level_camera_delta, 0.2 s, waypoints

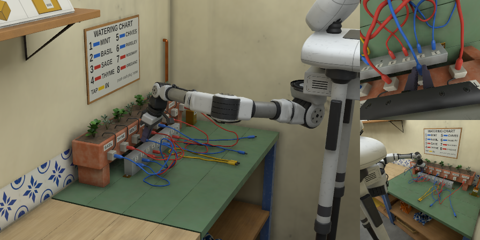R -137 793 2077, -32 94 13, -40 -1 -92, 12. Base. Camera 928, 0 33 95, 100 -1 0

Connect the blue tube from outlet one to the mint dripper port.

R492501503500500501488 B500500500
